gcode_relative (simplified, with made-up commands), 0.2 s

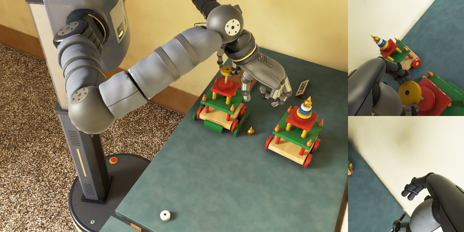R 559 -350 536, 0 0 -100, 100 0 0, 48, tips 15 16 124, 23 78 125, 6 79 125, -10 40 66, -21 39 59. L 490 102 261, 3 -2 -100, -78 63 -3, 42, tips 15 -16 124, 24 -73 125, 6 -73 125, -10 -42 56, -22 -41 51. Base. Camera 447 -990 1101, -10 69 -71, 99 15 0

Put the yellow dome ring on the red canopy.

T1 G91 G1 X0.0 Y0.0 Z0.0 A0.0 B0.0 C0.0 S48.0
T2 G91 G1 X0.4 Y0.1 Z-5.1 A0.0 B0.0 C0.0 S27.5
